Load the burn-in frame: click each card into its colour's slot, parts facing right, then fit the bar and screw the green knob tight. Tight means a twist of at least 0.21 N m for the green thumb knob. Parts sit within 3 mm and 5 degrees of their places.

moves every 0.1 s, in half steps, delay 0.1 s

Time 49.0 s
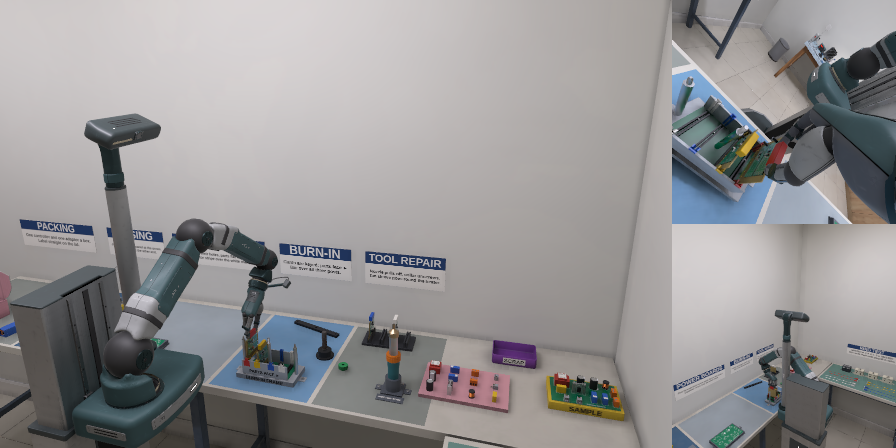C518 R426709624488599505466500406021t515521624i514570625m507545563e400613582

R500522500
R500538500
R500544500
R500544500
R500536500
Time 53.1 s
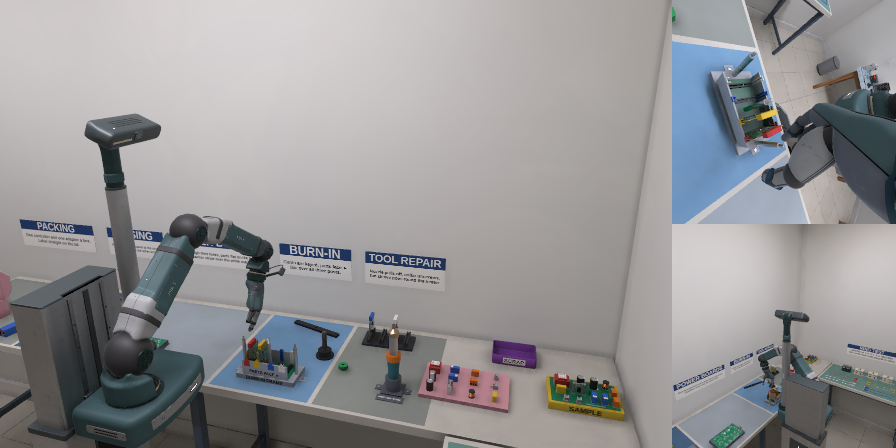C518 R425705636469591526509530405034t515513624i515580625m506543574e397609579

R498498549534440505500
R499498550533440503500
R499496550532440501500
R498496549529438498500
R496496550528438496500
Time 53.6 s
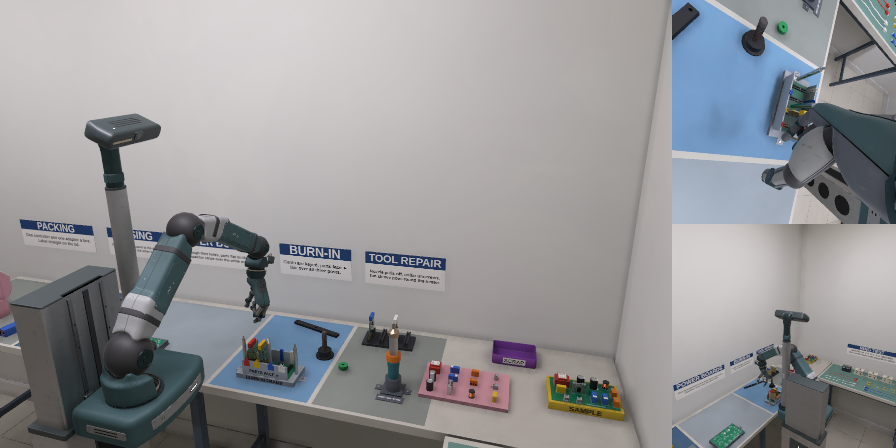C518 R423704650450582528553555435034t515513624i515580625m506543574e395607579

R496496550526438493500
R497496552525438491500
R497496552526438488500
R494496551525438487500
R492496550523438483500
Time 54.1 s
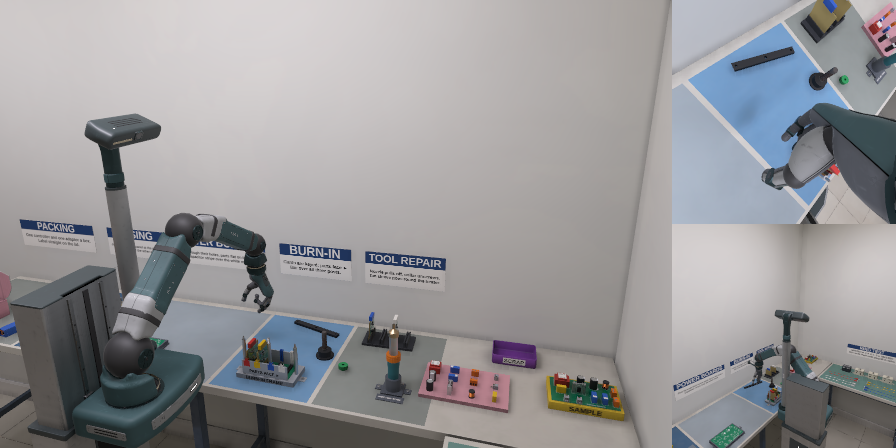C518 R422703663443581515580559489034t515513624i515580625m506543574e394608581

R492496550520438483500
R492494550520438480500
R490494551519438478500
R489496550517440475500
R490496551518440472500
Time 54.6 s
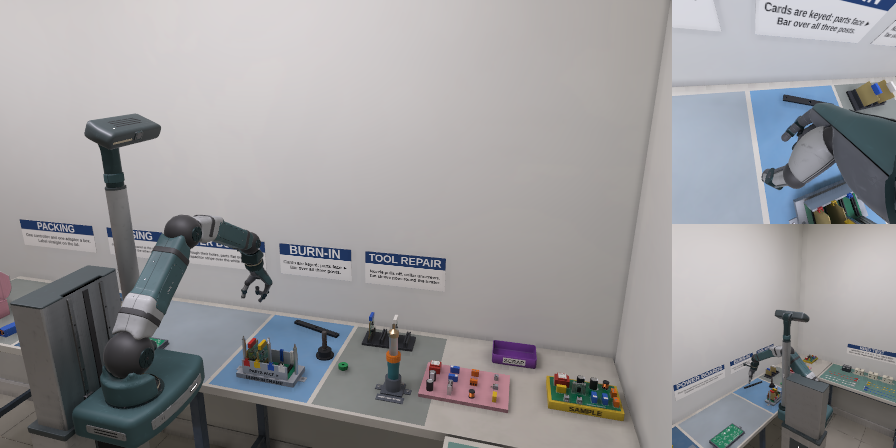C518 R420702676454589499579541545034t515513624i515580625m506543574e392610584

R489494550517440470500
R488494548516442469500
R487494546516446469500
R487496544515450467500
R490496537512456471500
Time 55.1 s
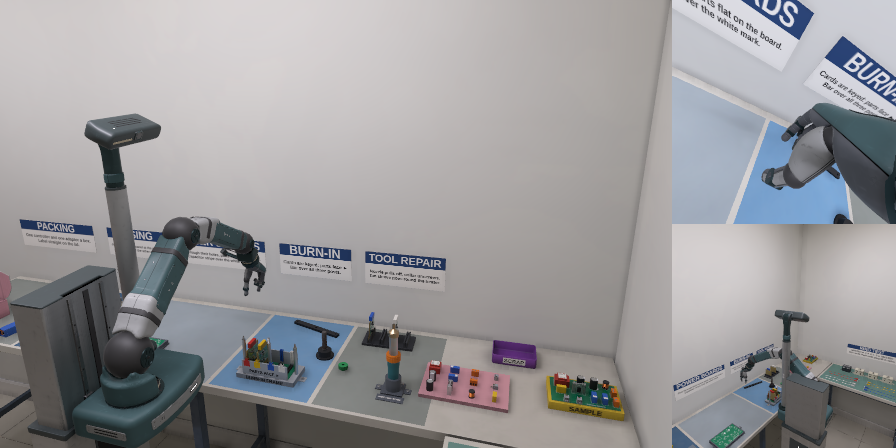C518 R419701689482598495551513585034t515513624i515580625m506543574e390613587

R492498529510466475500
R493498519506478484500
R495498510504488491500
R498498504502494496500
R498500501
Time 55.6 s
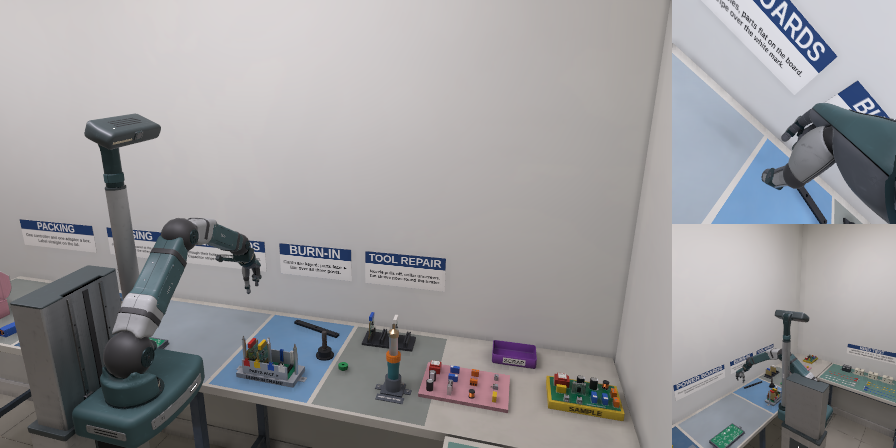C518 R418701695500600500531501595034t515513624i515580625m506543574e388614589

hold
hold
hold
B505500500
B514500500
B524500500
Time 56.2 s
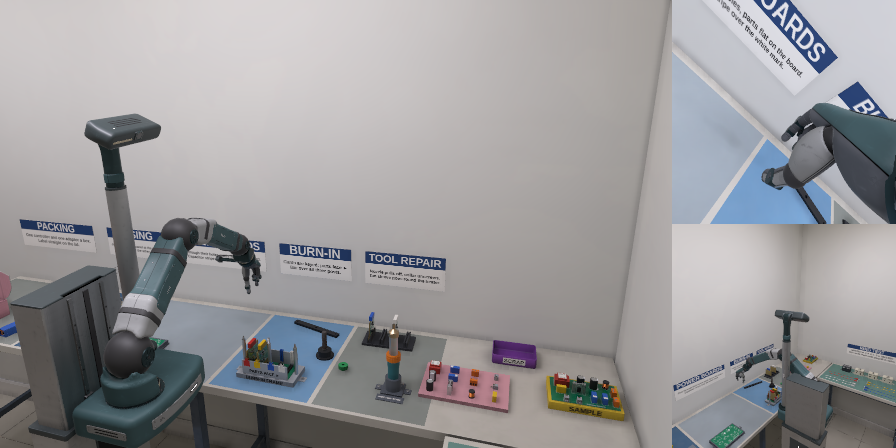C518 R419701695500600500530500595034t515513624i515580625m506543574e388614588

B532500499
B540500499
B548500499
B555500499
B560500499
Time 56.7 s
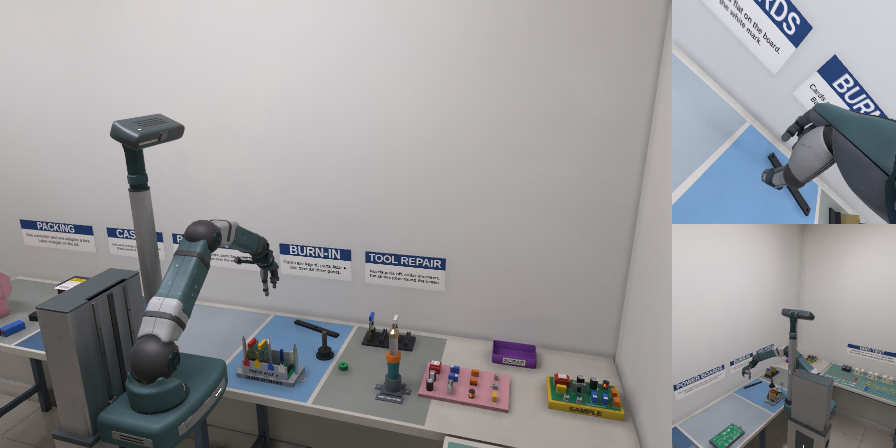C518 R439701688500600500531500595034t515513624i515580625m506543574e406614582

B565500499
B568500499
R502500499 B570500499
B571500499
B571500499
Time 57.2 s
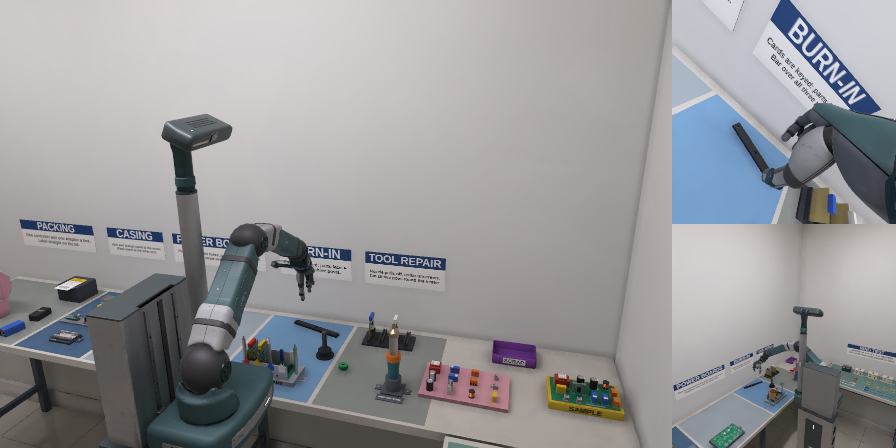C518 R469701677500600500531500595034t515513624i515580625m506543574e438614571

B570500499
B567500500
B562500500
B557500499
B551500499
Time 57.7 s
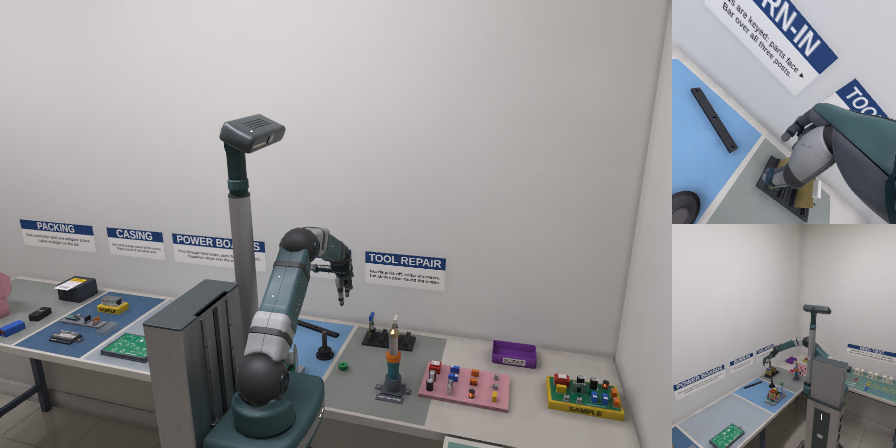C518 R506701664500600500531500595034t515513624i515580625m506543574e473614559

B544500499
B536500500
B527500500
B518500500
B509500500
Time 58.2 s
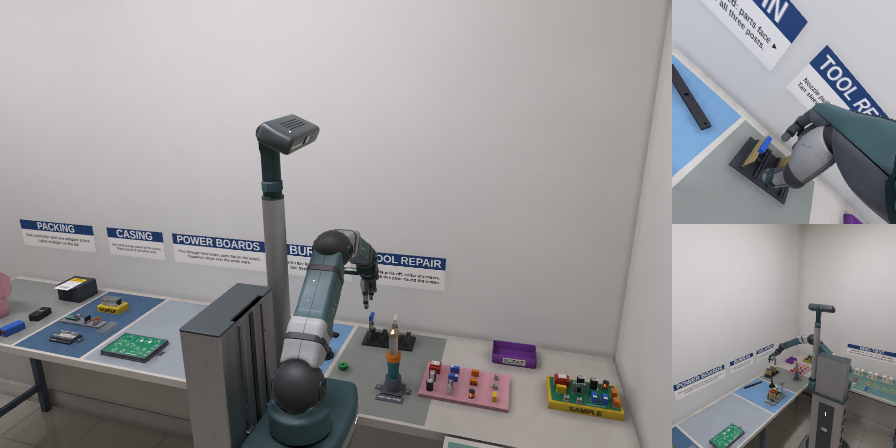C518 R525701657500600500531500595034t515513624i515580625m506543574e493614551

hold
hold
hold
hold
hold
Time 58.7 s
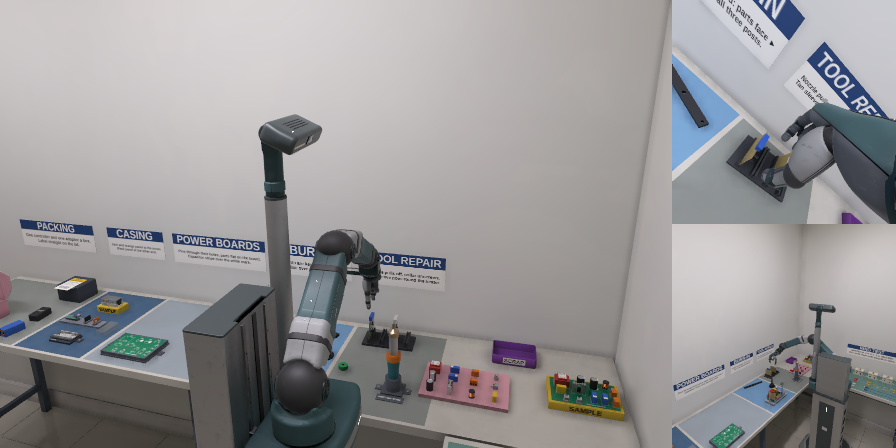C518 R526701656500600500531500595034t515513624i515580625m506543574e495614550

hold
R501508516
R504518536
R504532552
R505540556
R503544543
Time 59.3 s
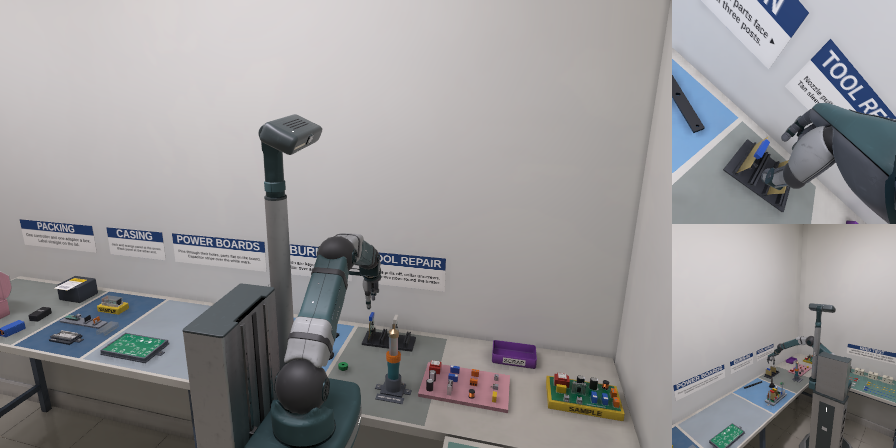C518 R527704663499600500531501595034t515513624i515580625m506543574e497621555

R503542527503500501500
R500532512
R499520503
R500510500
hold
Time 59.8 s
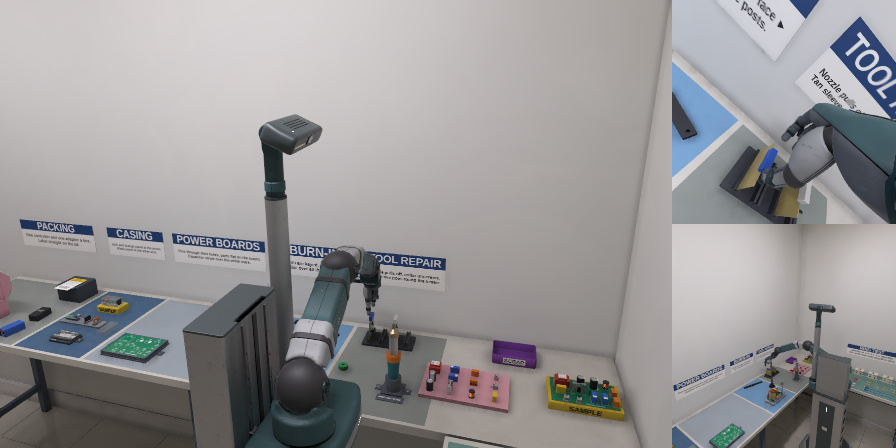C518 R527714670499600500531500595034t515513624i515580625m506543574e498631561

hold
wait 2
R500502500
R501506497
R502510496
R503510498
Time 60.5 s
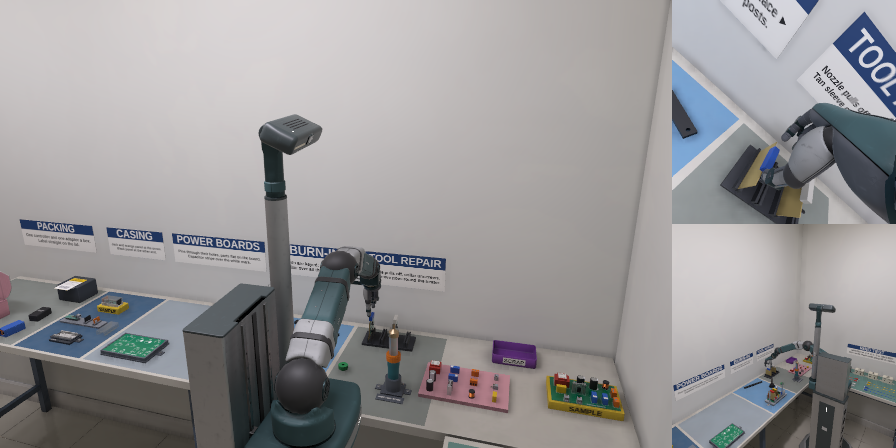C518 R528715669499600500531500595034t515513624i515580625m506543574e498632561

R502510499
R500510500
R499508498
R500508500
R502508499
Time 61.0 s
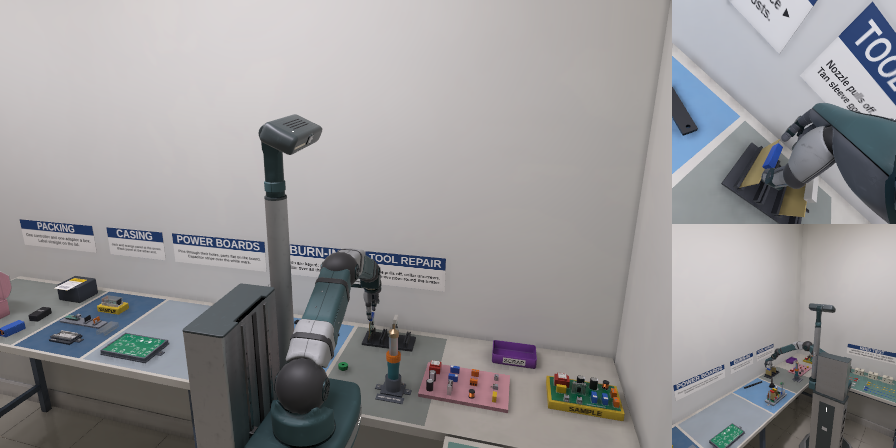C518 R528718669499600500531500595034t515513624i515580625m506543574e498633562

R502508499
R499508498
R499508498
R500506500
hold
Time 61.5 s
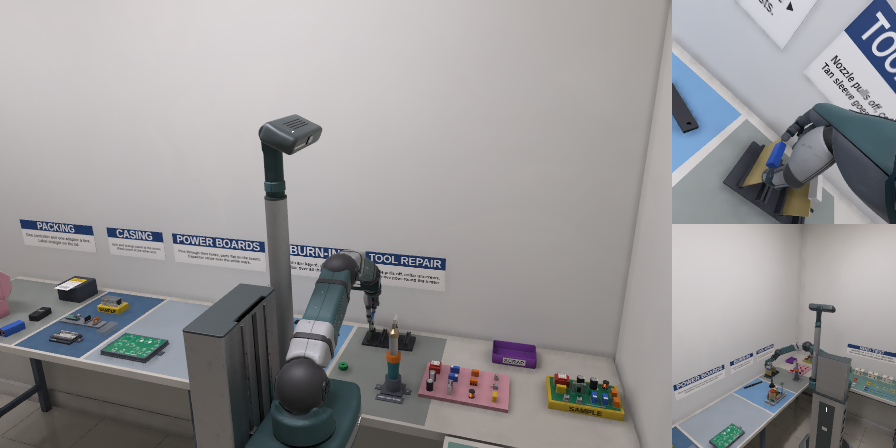C518 R528720669499600500531500595034t515513624i515580625m506543574e498634562

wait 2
Rt500505500i500495500
hold
Rt500505500i500495500
Rt500504500i500495500
Rt500504500i500495500
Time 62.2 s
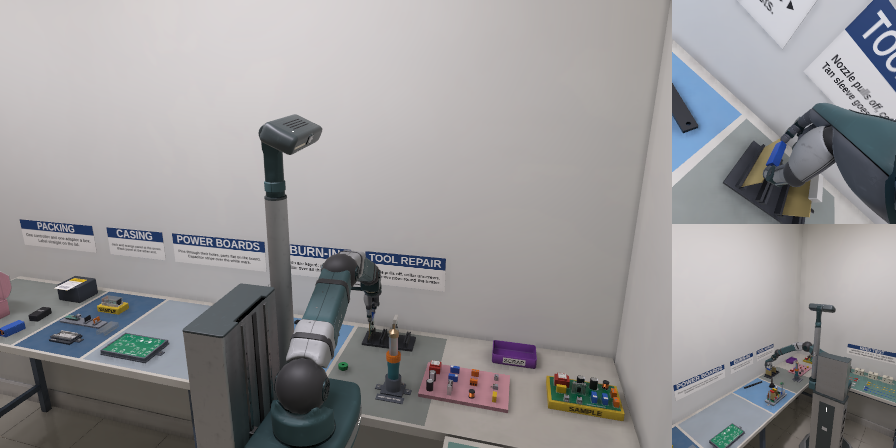C518 R528720669499600500531500595028t515517624i515576625m506543574e498634562

Rt500504500i500495500
Rt499500500i501500500
Rt500506499i501494499m500500499
Rt501513497i502487497m500500497
Rt502518496i502482496
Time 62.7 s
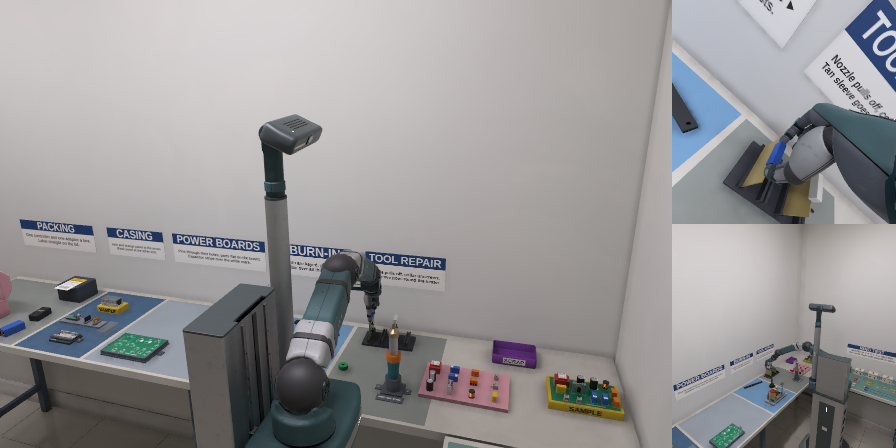C518 R528720669499600500531500595023t515520625i516572625m507543574e498634562

R500490500t501517496m500500497
R500470500t501518496i502482496m500500497
R500448500m500500497
R499430498m500500497
R499416498
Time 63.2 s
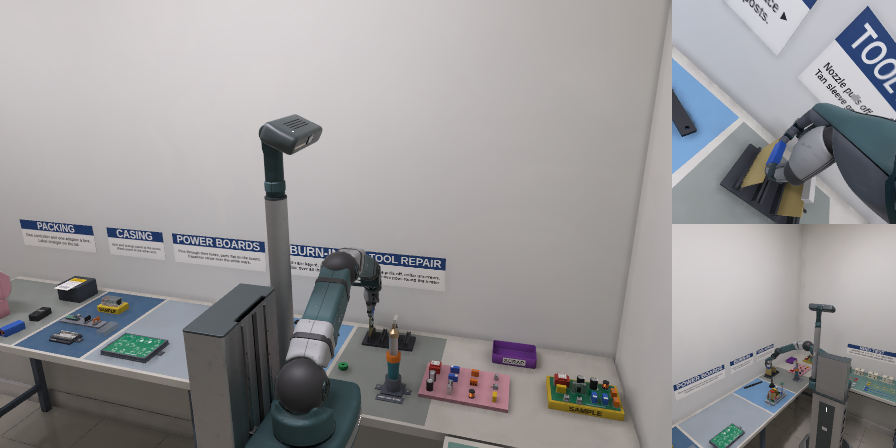C518 R528715669499600501531500595020t515522624i516571625m507543569e498632561

R501400497m500500497
R503400486499500498500
R506406465t502518496m500500497
R510428441499502498500
R514458422499502498500
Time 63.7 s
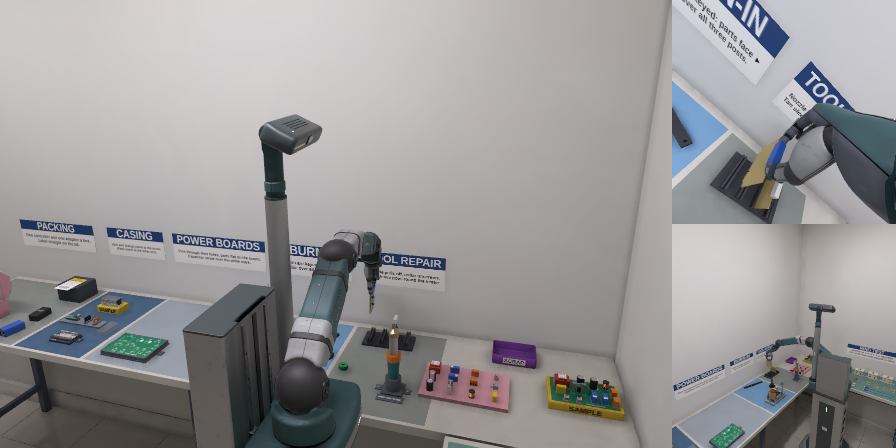C518 R529691666500600500531500595021t515521624i516571625m507543565e497620555

R514482422498502497500m500501499
R515494434
R511500450497502499500
R506500468
R504500483
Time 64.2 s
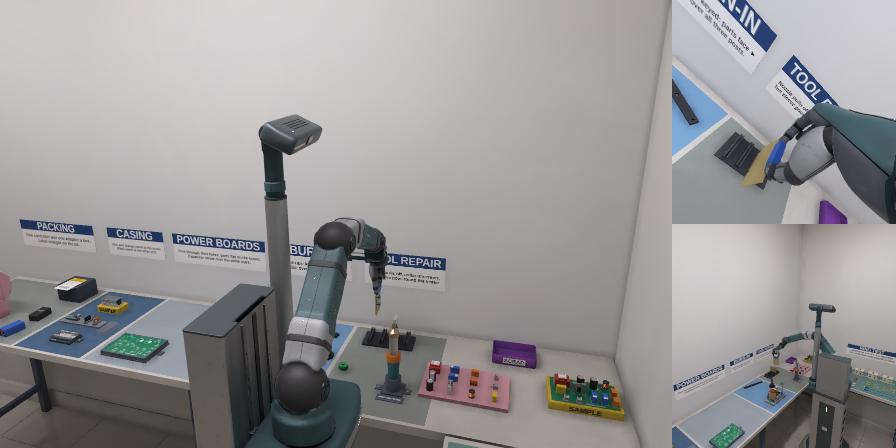C518 R532685648502600500533500594021t516521624i516571625m507544563e495605541

R503500493
hold
R502498499500500500500
hold
B497500500
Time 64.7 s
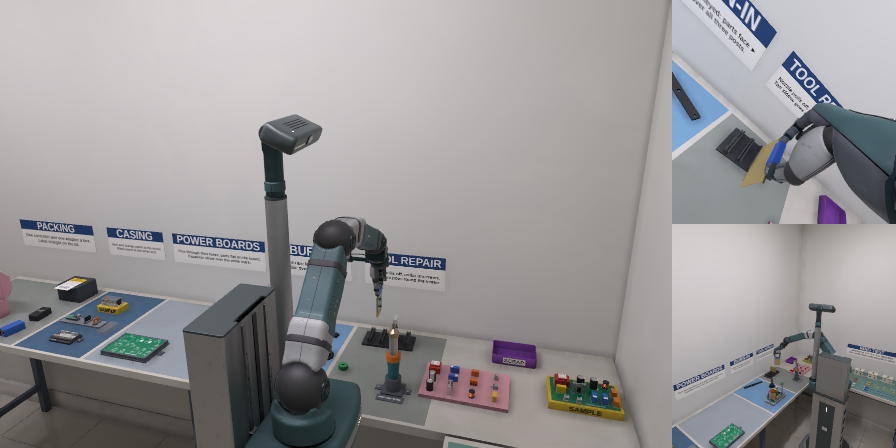C518 R532685646502600499533500594021t516521624i516571625m507544563e495604540

B489500500
B477500499
R496500500 B465500499
B454500499
B446500499
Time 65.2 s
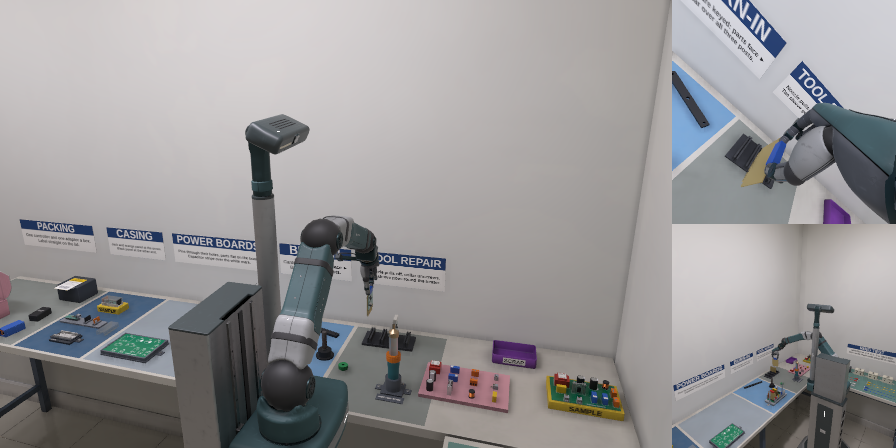C518 R522685650502600499533500594021t516521624i516571625m507544563e487604543

B440500499
B435500499
B433500499
Rt503518496m500501500 B434500499
B437500499
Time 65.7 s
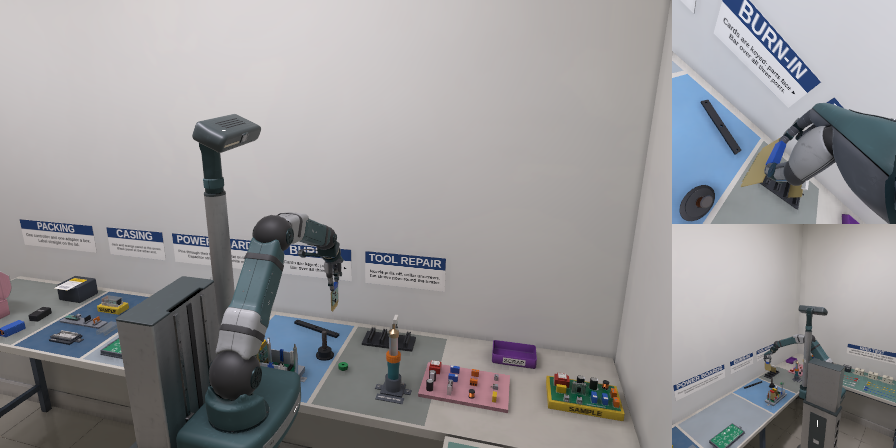C518 R491685661502600499534500594021t516521624i516571625m507544563e457604554

B443500498
B451500499
B460500499
B471500499
B483500499
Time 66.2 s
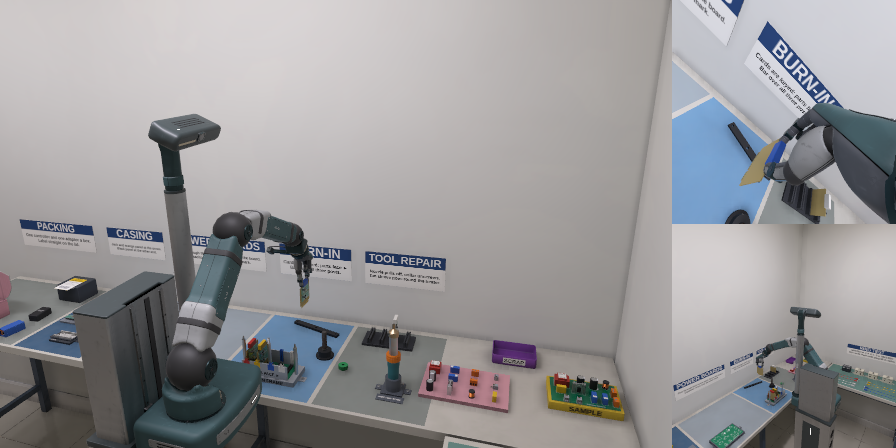C518 R467685670502600499534500594022t517521624i516571625m507545563e430604563

hold
hold
hold
hold
hold
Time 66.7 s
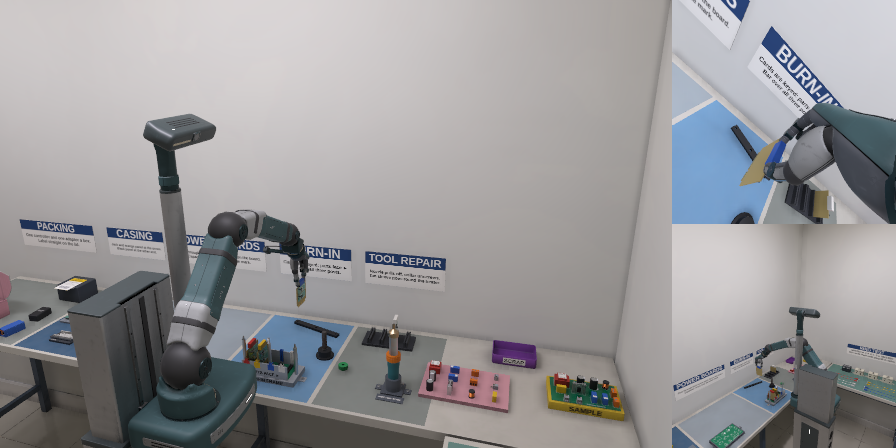C518 R465685670502600499534500594022t517521624i516571625m507545563e427604565

hold
R493500478
R483500454
R475498431
R470500415
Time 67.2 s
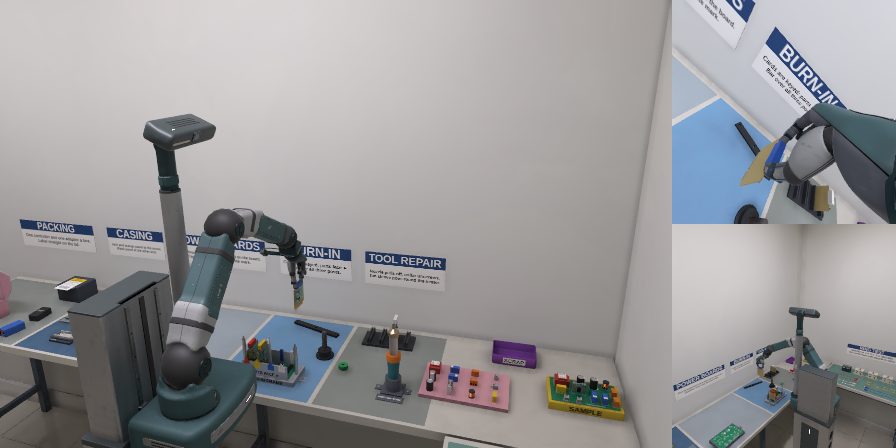C518 R463685664502600499534500594022t517521624i516571625m507545563e425601561

R467502407500502500500
R467502403
R467502403
R465502404
R465500404
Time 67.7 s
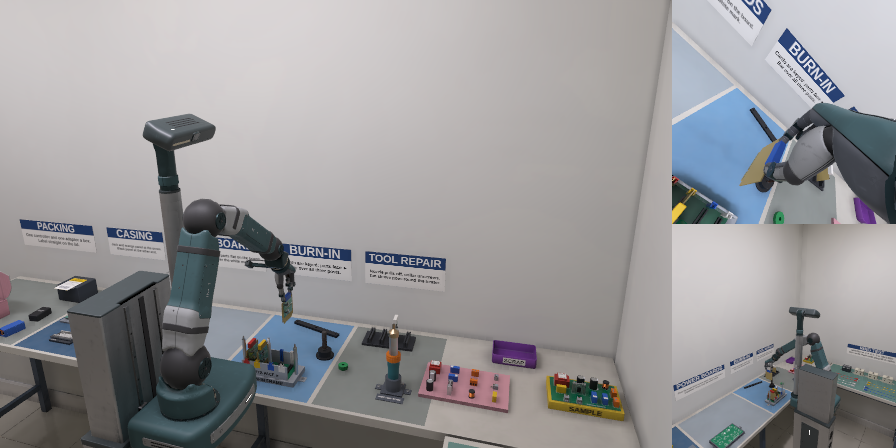C518 R455686642503600500535499594022t517521624i516571625m507545563e418590543

R467504407500502500500
R471522417
R476540432t500518496
R485552462
R496554486
